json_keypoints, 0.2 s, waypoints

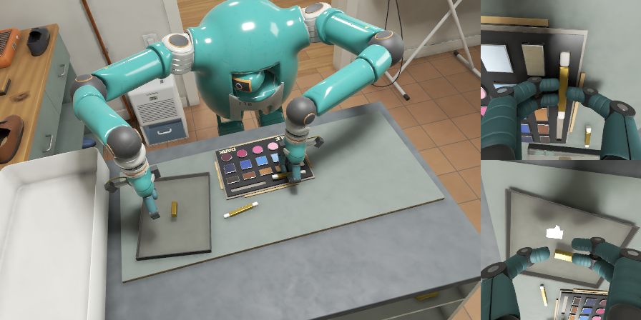R 555 -382 86, 0 0 -100, -99 -16 0, 27, tips 0 -23 129, 12 21 130, -12 22 130. L 511 -4 23, -1 -14 -99, 100 0 -1, 7, tips 0 15 129, 12 -9 130, -12 -9 130. Base. Camera 1187 -213 877, -67 8 -74, 22 97 -10
{"right": {"points": [554.1, -381.9, 205.9, 578.0, -378.3, 86.0, 531.1, -385.8, 85.8], "thumb": [0.0, -22.9, 129.1], "index": [11.5, 21.5, 130.3], "middle": [-11.5, 21.8, 130.4]}, "left": {"points": [511.5, 13.0, 142.2, 524.2, -4.3, 23.4, 497.4, -4.2, 23.5], "thumb": [0.0, 14.6, 128.7], "index": [11.5, -9.4, 129.9], "middle": [-11.5, -9.1, 130.1]}, "base": [0.0, 0.0, 0.000]}

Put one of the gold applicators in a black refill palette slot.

{"right": {"points": [554.0, -382.6, 205.7, 577.5, -379.2, 85.8, 531.5, -386.5, 85.6], "thumb": [0.0, -22.1, 129.2], "index": [11.5, 20.9, 130.2], "middle": [-11.5, 21.7, 130.3]}, "left": {"points": [511.3, 13.3, 142.1, 520.5, -3.8, 23.2, 500.5, -3.7, 23.4], "thumb": [0.0, 10.2, 126.6], "index": [11.5, -5.5, 127.9], "middle": [-11.5, -5.2, 128.1]}, "base": [0.0, -0.1, 0.000]}
